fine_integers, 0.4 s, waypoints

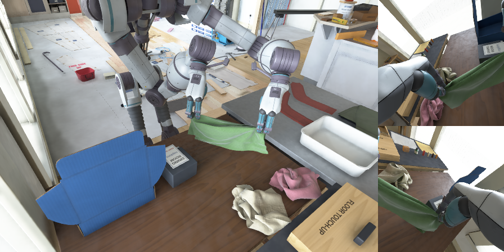R 531 -51 216, -1 1 -100, 60 -80 -1, 0, tips 19 54 151, 31 64 154, 5 66 154. L 737 103 214, 0 0 -100, -60 80 0, 0, tips 21 -49 154, 30 -66 155, 6 -61 154. Base. Camera 1116 -518 736, -63 47 -61, 58 82 3
53099,-5071,21556,-29735,-9828,54,0,1852,5377,15087,3083,6427,15406,488,6628,15411,73716,10349,21449,-9938,29775,61,0,2145,-4889,15385,3002,-6598,15507,617,-6110,15394,0,0,0

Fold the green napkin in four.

52996,-5043,21541,-29902,-9375,-99,0,2477,8092,13841,2853,4389,14383,627,5649,14848,74171,9620,21549,-9417,29944,60,0,2184,-5939,15070,2967,-5870,15268,557,-6008,15321,17,-2,-1
